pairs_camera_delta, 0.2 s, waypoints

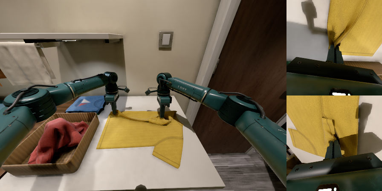R 108 113 552, 0 96 29, -3 -29 96, 3. L -176 98 590, 0 93 37, 1 37 -93, 3. Base. Head -1 31. Camera 426, 0 -85 -52

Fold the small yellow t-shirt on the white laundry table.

R: position x=+0 y=-22 z=-6 rotation rx=+3.5 ry=+0.0 rz=+0.0 grip=-2 | L: position x=-1 y=-12 z=+0 rotation rx=+2.5 ry=+0.0 rz=+0.0 grip=-1 | base forward=+0 left=+0 turn_left=+0.0
